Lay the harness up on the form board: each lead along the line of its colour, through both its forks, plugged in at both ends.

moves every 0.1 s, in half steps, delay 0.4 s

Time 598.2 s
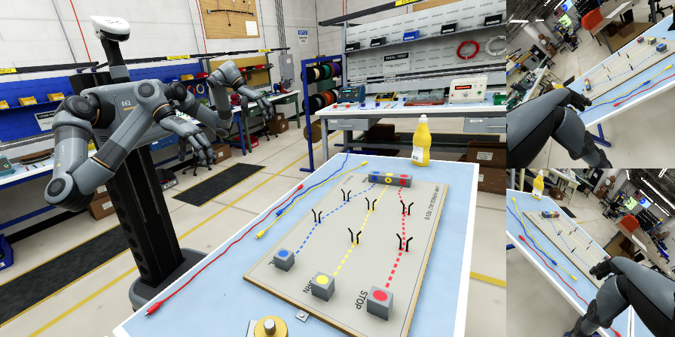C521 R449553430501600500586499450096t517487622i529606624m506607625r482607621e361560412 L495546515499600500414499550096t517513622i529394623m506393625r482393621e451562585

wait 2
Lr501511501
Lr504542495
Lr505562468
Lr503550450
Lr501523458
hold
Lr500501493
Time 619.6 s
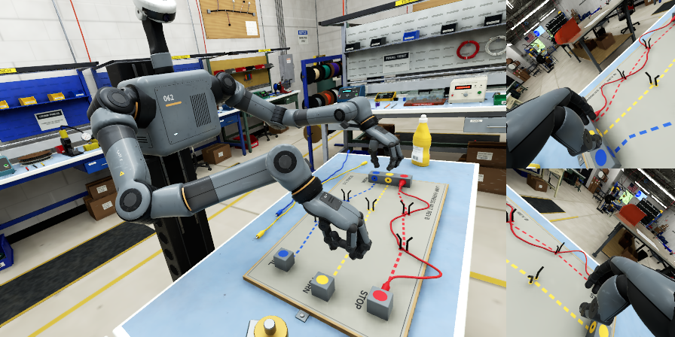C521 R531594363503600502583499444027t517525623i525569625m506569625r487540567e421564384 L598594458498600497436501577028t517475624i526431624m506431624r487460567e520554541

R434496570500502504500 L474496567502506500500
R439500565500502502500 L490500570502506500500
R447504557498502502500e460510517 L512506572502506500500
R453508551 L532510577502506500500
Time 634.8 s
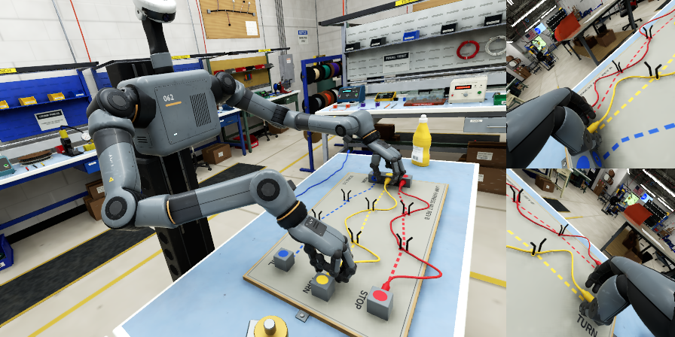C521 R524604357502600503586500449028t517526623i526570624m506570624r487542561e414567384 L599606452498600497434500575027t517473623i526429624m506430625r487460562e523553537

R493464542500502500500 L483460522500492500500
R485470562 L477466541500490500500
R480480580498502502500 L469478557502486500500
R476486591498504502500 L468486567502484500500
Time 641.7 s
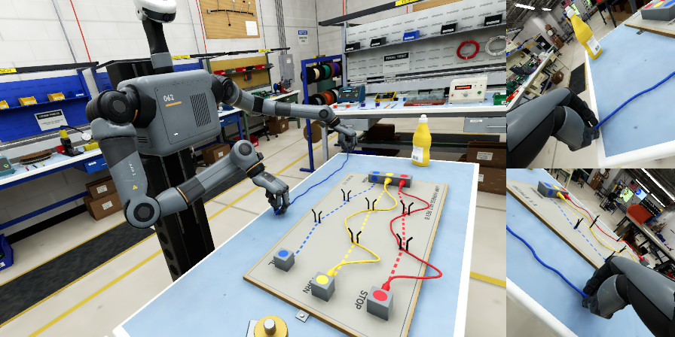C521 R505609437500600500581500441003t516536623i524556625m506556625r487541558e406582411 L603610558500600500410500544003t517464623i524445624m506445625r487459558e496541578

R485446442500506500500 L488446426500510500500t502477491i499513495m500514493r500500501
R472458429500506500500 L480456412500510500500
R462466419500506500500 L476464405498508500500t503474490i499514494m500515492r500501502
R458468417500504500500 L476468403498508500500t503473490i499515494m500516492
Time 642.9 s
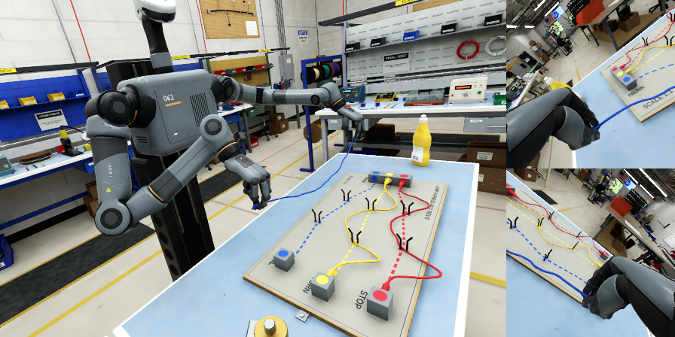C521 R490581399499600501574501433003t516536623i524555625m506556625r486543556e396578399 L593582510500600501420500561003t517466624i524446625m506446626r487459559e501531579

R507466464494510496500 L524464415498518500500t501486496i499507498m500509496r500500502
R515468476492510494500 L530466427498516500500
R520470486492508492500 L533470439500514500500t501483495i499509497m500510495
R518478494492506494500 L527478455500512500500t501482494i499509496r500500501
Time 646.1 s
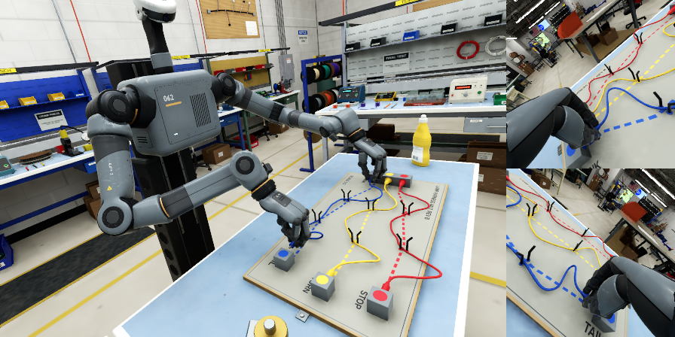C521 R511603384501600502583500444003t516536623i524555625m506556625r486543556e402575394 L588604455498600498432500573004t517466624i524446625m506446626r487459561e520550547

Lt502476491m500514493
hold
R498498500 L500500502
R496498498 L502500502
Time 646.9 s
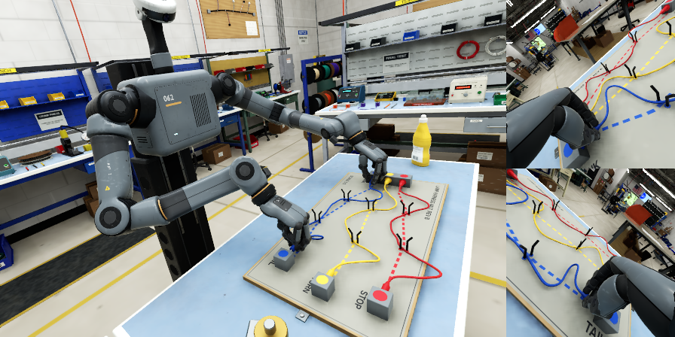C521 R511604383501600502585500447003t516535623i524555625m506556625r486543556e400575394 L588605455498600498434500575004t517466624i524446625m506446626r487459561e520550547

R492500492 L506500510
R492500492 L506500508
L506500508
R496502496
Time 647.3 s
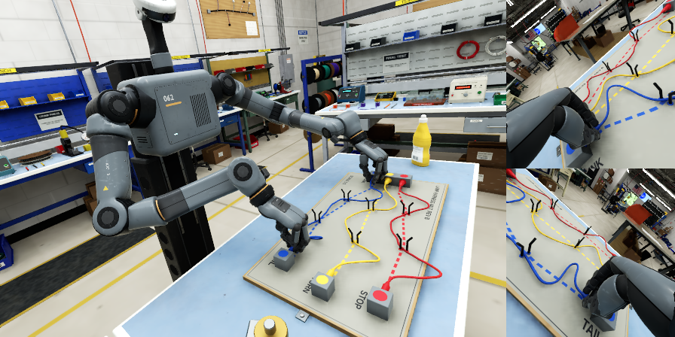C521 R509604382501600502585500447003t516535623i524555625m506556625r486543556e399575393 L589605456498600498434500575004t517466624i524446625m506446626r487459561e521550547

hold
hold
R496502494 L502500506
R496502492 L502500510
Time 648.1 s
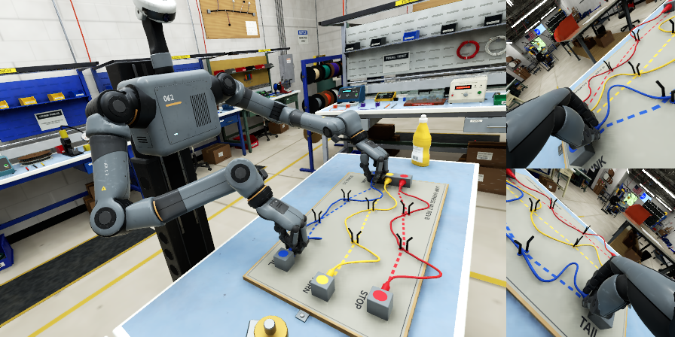C521 R508604381501600502585500447003t517536623i524556625m506556625r486543556e398575393 L590605457498600497435501576004t517466624i524446625m506446627r487459561e521549548

R478504483 L513504528
R478504479 L515504530t501478492m500514492
R478504479 L515504530
hold
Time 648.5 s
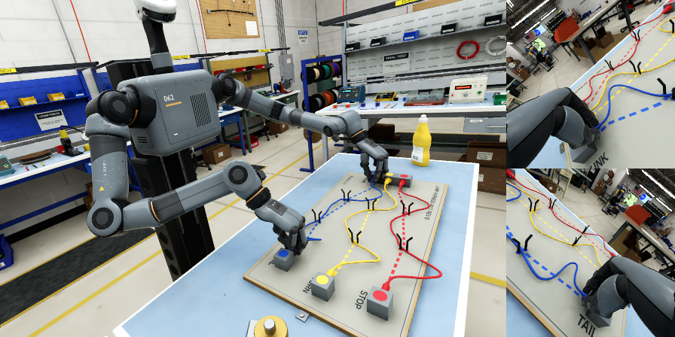C521 R508604380502600502585499448003t518537623i524557626m506556626r486543556e397575393 L591605459497600496435501576004t518465624i524445626m506445627r487459561e520548549

hold
R486504486 L510502520
R490502492 L504502512
R496500498 L500500506
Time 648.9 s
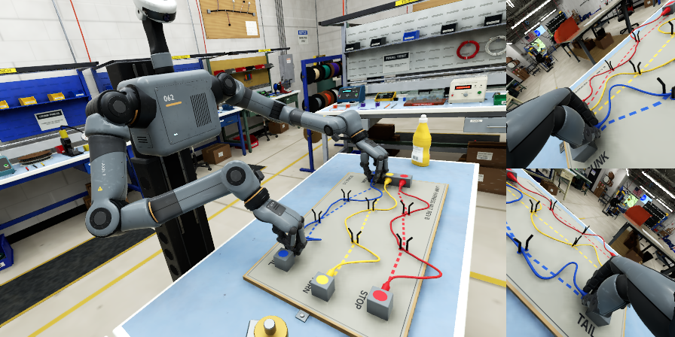C521 R507604380503600503586499449003t519538623i524558626m506557626r486543556e395574393 L591605459497600495435502576004t519464624i524444626m506444627r487459561e520548549

R500498502 L498500500
R500498502 L498500500
Lt501484494i499510496m500512494
Lt501489497i499507498m500509496
Lt501491497i500506498r500500501
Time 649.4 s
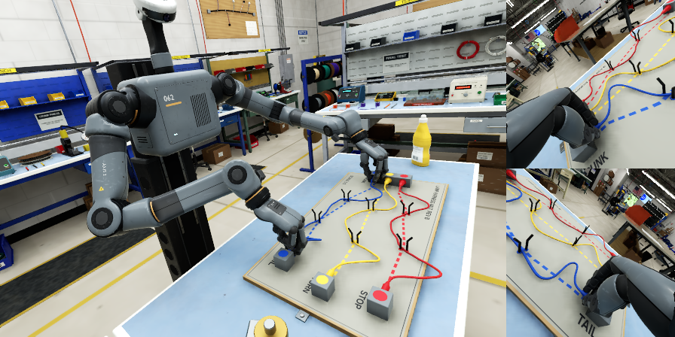C521 R507604380502600502585499448003t518538623i524558626m506557626r486543556e397575393 L591605459498600497435501576003t518464624i524444626m506444627r487459561e520549549

Rt504528487i499482492m500483491 Lt501493498i500505499m500506498
Rt501510497i499494498m500494497 Lt500497499i500502499m500502499
Rt500499500i500501500m500501500 Lt499500500i500500499m500500499r500500499
Ri500501500m500501500 Lt500501500i500499500m500499500r500500499
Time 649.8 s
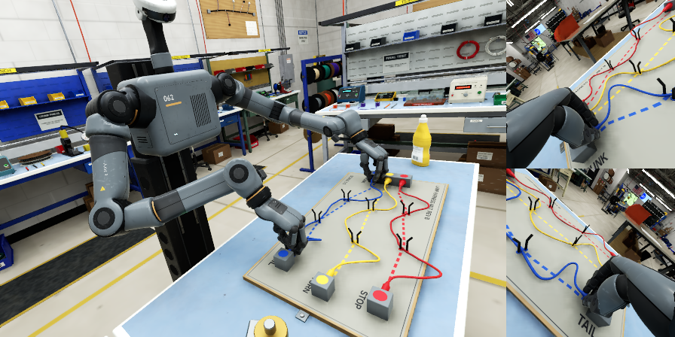C521 R508604380501600501585500447003t517538623i524557626m506557626r486543556e397575393 L591605459498600497434501575004t517465624i524445626m506444627r487459561e520549548

Rt500499500i500501500m500501500 Lt500502500i500499500m500499500
Rt500498499i500501499m500501499 Lt500502500i500498500m500498500
Rt500495500i501506499m500505499r500499502 Lt500505500i501494499m500494499r500500501
Rt500490500i501512499m500510498r500499505 Lt500509499i501488498m500488497r500501503
Ri501509499r500498506 Li501488499r500501504
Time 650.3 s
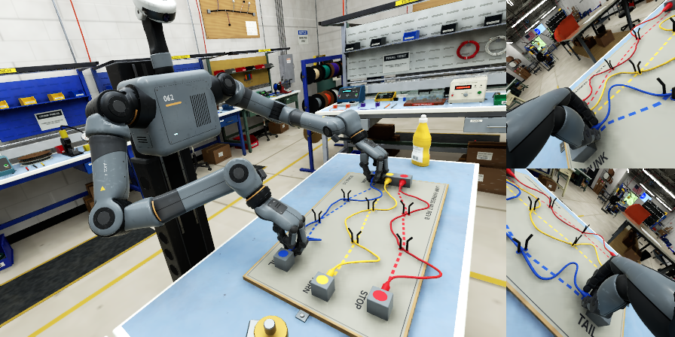C521 R507604380501600501585500447008t517536623i525560626m506560627r486543556e397575393 L591605459498600498434500575008t518467624i524443626m506442627r487459561e520549548

Ri500504499m500505499r500498506 Lt499504500i501494500m500494499r500501504
Ri500499500m500501500r500499505 Lt499501500m500499500
Ri500499500m500499500 Li500501500r500500502
Rr500500502 Lt500499500m500501500
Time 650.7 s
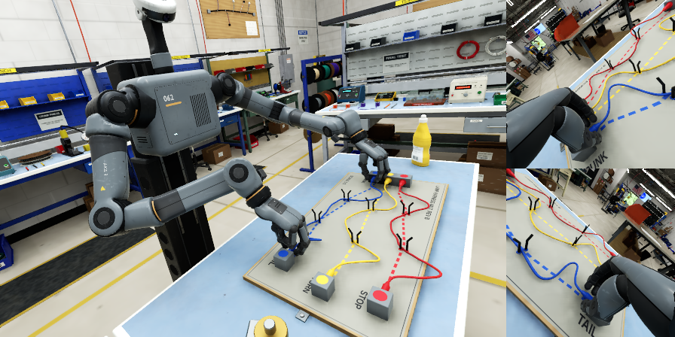C521 R507604380501600501585500447023t517528623i525568625m506567625r487542560e397575393 L591605459498600498434500575023t518473624i525434624m506434625r487459563e520549548

hold
hold
hold
hold
hold
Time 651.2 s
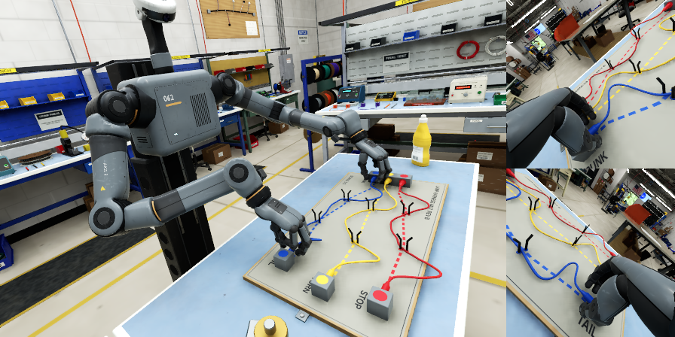C521 R507604380501600501585500447027t517525623i526569625m506569625r487540566e397575393 L591605459498600498434500575028t517475624i526431625m506431625r487460567e520549548

R500492500 L498490498
R500480502 L498480498
R502464504 L498464496
R504452506 L494452496
R498442510e514492486 L488442500
R490436516e510492488 L480436508
R479432524e504496494 L470432519
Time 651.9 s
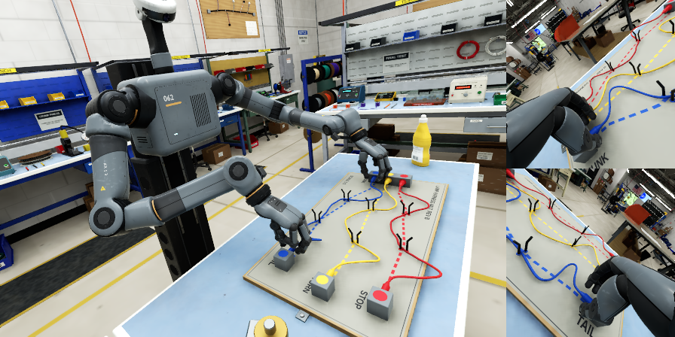C521 R507603380501600501585500447027t517525623i526569625m506569625r487540566e398575393 L591604459498600498434501575028t517475624i526431625m506431625r487460567e521548549

R469432533e500498498 L463432525e491458544
R463436535 L461436529e489454546
R465444531 L463444529
R475460523 L473460523
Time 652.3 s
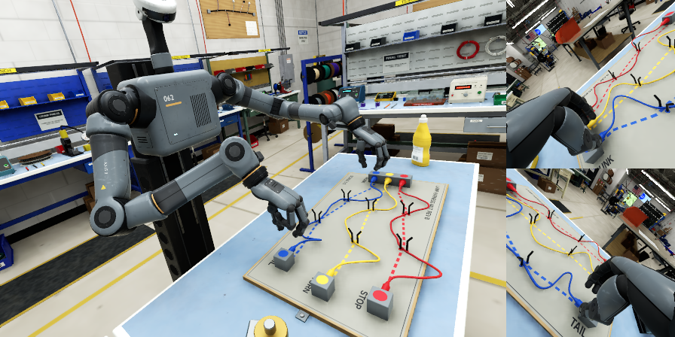C521 R507590383501600501585500447027t517525623i526569625m506569625r487540566e400573391 L588591459498600498434501575028t517475624i526431625m506431625r487460567e521544552

R484474514 L482474512
R494488508 L492488504
hold
R500500500
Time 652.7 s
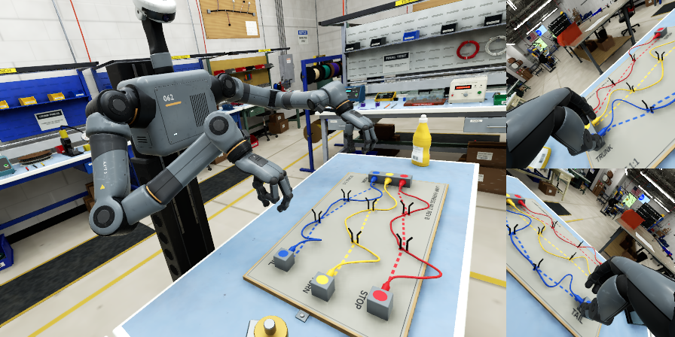C521 R500576390502600501585499447027t517525623i526569625m506569625r487540566e400573390 L580577465498600498434501575028t517475624i526431625m506431625r487460567e519535562

hold
hold
hold
hold
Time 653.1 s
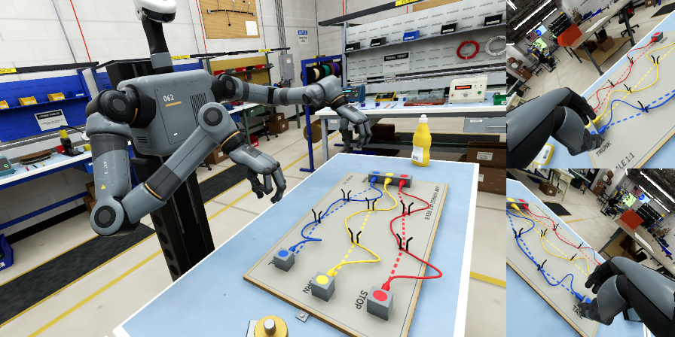C521 R498573392501600501585500447027t517525623i526569625m506569625r487540566e401573390 L578574467498600498434500575028t517475624i526431625m506431625r487460567e518532564

hold
hold
hold
hold
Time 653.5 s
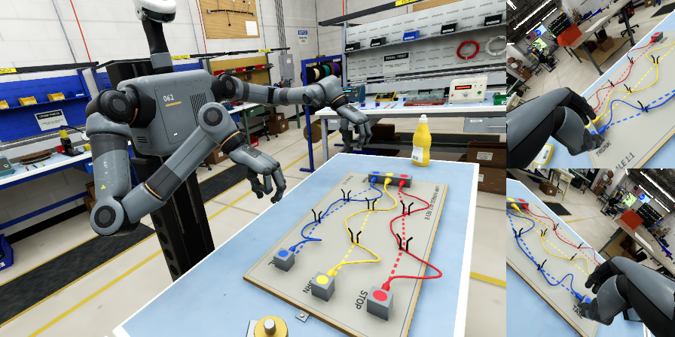C521 R497573392501600502585500447027t517525623i526569625m506569625r487540566e401573390 L578574467498600498434500575028t517475624i526431625m506431625r487460567e518532564

hold
hold
hold
hold
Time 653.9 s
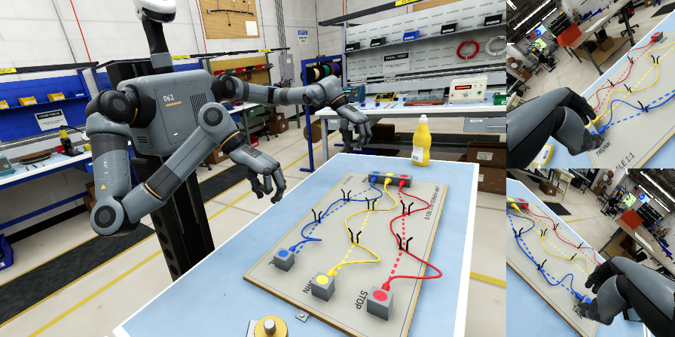C521 R497573392501600502585500447027t517525623i526569625m506569625r487540566e401573390 L578574467498600498434500575028t517475624i526431625m506431625r487460567e518532564

done
